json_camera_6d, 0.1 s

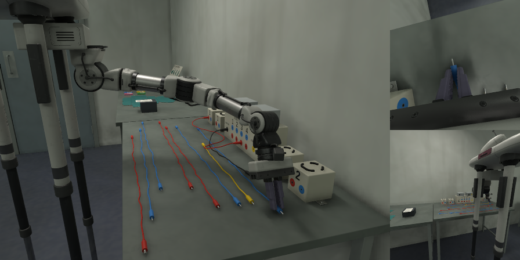R 219 200 711, 12 98 -13, -96 9 -25, 10. Base. Camera 1239, -1 -96 -29
{"arm": {"position": [0.219, 0.200, 0.711], "rotation": [0.232, -0.155, -0.960, -0.965, 0.088, -0.248], "gripper": 0.010}, "base": [0.000, 0.000, 0.000]}

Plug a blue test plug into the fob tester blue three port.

{"arm": {"position": [0.219, 0.174, 0.704], "rotation": [0.258, -0.163, -0.952, -0.957, 0.096, -0.276], "gripper": 0.000}, "base": [0.000, 0.000, 0.000]}
